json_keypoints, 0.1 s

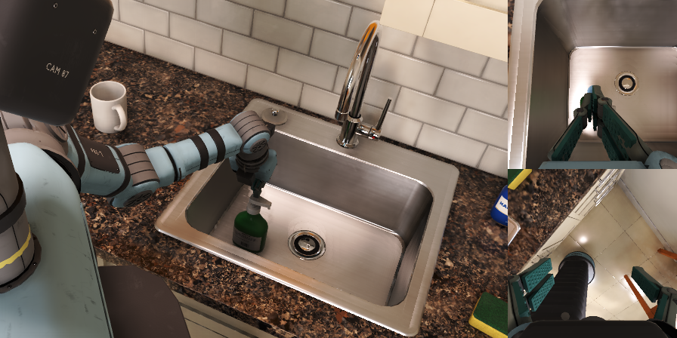R 552 -212 1127, 0 0 -100, 0 -100 0, 120. L 477 475 920, 28 27 -92, 71 -71 1, 0. Camera 72 -312 1789, 33 66 -68, 93 -36 10
{"right": {"points": [552.0, -212.5, 1246.6, 552.0, -142.5, 1126.6, 551.9, -282.4, 1126.5]}, "left": {"points": [443.9, 442.5, 1030.8, 484.3, 467.9, 920.2, 470.2, 482.1, 920.1]}}

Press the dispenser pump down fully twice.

{"right": {"points": [553.0, -211.7, 1246.2, 552.9, -141.7, 1126.2, 552.9, -281.7, 1126.2]}, "left": {"points": [444.2, 442.5, 1020.9, 486.3, 466.2, 910.3, 468.6, 483.8, 910.2]}}
